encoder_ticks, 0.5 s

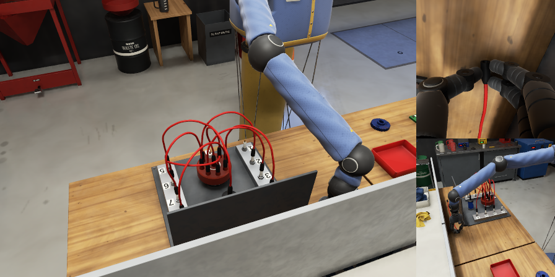R joints 83 20 -114 42 -67 15 106, 1007 -319 22, 0 0 -100, 99 17 0, 9, tips 0 -16 176, 15 15 178, -15 15 177. Torso joints 845. Base. Camera 1446 -832 1003, -72 19 -67, 29 95 -4
2998,2275,746,2521,1285,2220,3258,9,0,-16,176,15,15,178,-15,15,177,845,0,0,2048

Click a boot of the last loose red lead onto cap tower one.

3022,2298,734,2681,1310,2178,3206,0,0,0,168,15,1,172,-15,3,173,844,0,0,2048
